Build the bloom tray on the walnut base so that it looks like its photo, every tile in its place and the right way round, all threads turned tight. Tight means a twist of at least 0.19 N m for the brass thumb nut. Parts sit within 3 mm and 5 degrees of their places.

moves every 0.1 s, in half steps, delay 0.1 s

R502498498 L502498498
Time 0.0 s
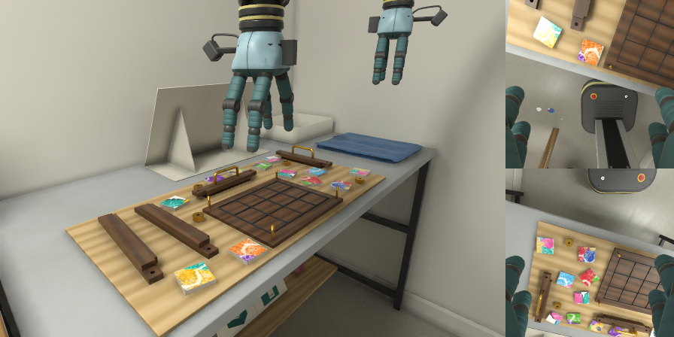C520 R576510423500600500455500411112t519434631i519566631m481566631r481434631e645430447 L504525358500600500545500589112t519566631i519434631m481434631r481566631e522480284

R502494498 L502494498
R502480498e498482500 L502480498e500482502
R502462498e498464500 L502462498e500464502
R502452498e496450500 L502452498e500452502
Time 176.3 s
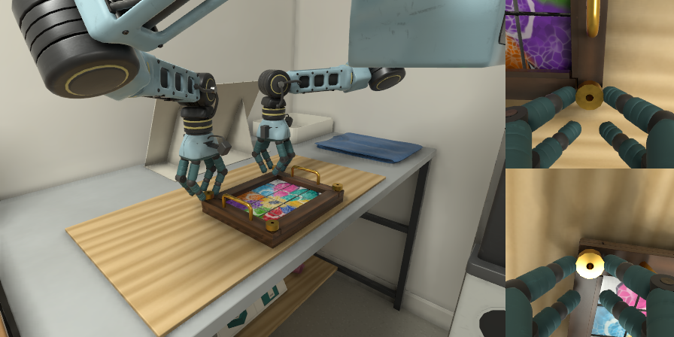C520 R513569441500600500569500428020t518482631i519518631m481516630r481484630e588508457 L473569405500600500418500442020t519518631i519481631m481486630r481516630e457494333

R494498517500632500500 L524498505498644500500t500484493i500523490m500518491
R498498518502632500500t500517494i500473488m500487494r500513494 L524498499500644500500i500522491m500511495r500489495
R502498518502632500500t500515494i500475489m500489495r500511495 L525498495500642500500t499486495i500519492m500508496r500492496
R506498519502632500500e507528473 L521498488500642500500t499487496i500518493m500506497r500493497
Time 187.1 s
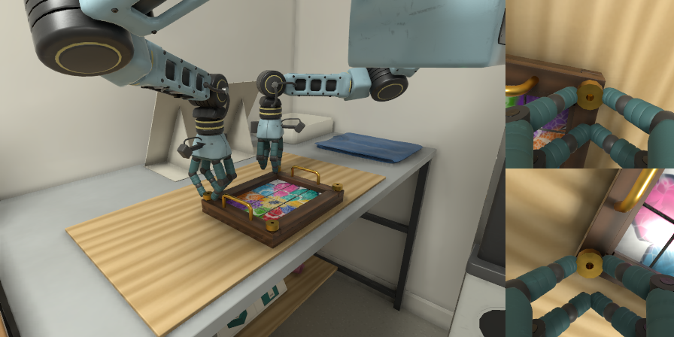C520 R512570447500600500453500412018t519483630i519517631m481506627r481495627e589514452 L479570404500600500430500571018t518517630i519483631m481495627r481506627e456489336

R514498514500626500500t500509497i500485495m500495498r500505498 L512498481500626500500t500490497i500517494m500507497r500493497
R507498505500546500500t500503499i500495498m500498499r500502499 L505498493500548500500t500497499i500506498m500502499r500498499
R497498494500456500500t500499500i500501500m500501500r500499500 L499498506500456500500t500501500i500499500m500499500r500501500
R490498485502390500500t500497500i500503500m500503500r500497500 L494498515500388500500t500503500i500497500m500497500r500503500
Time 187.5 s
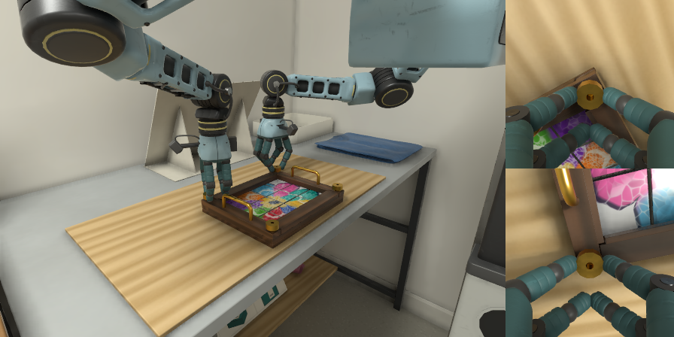C520 R514570448500600500424499435020t519482631i519518631m481508628r481494627e590516450 L480570403500600500461500592020t518518631i519482631m481494628r481507628e455488335

R488498480500364500500t500497500i500503500m500503500r500497500 L488498517500362500500i500497500m500497500r500503500e507516507
R492500479500358500500 L482498512500358500500
R497500477500356500500i500500499 L481500508500358500500
R503498476500356500500t500501500m500505501r500494501 L480500502500358500500t500499500m500493502r500506502
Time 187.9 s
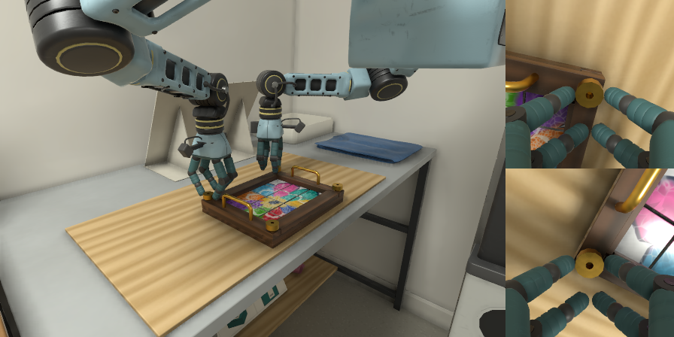C520 R512570445500600500486500401026t519479631i519521631m481510628r481491627e588512454 L477569405500600500410500543025t518520631i519479631m481491628r481510628e456490336

R509498477500358500500i500499500m500507502r500492503 L480500500500356500500t500499500m500491502r500508502
R513498479500358500500t499500500i500501500m500508502r500491503 L479498493500356502500t500501500m500491502r500508502
R516498482500358500500t500499500m500506502r500493502 L481500490500358500500t500501500
R520498484498358500500 L484498486502358500500r500503501e502512480
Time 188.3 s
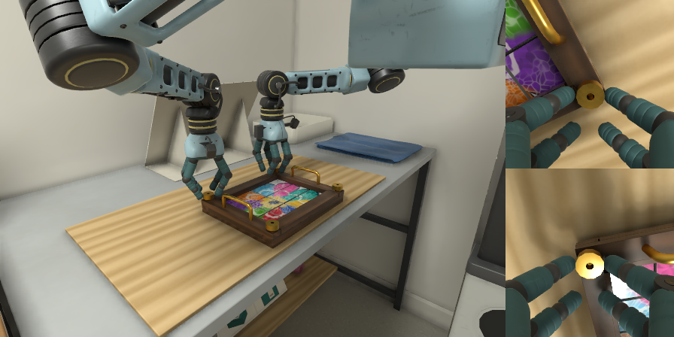C520 R513570441500600500574500433025t518480631i519521631m481518630r481483630e588507458 L473570405500600500414500449026t518521631i519479631m481482630r481518630e457495333

R521498490498374500500t500504500i500496500m500498501r500502501 L486498484502374500500t500496500i500505500m500502501r500498501
R508498497500454500500r500503501 L497498494500452500500
R494500501500544500500m500497501 L505500505500544500500t500496500i500505500m500503501r500497501
R485500506500612500500t500501500i500499500m500500501r500501500 L515500512500612502500t500497499i500507498m500504499r500496499
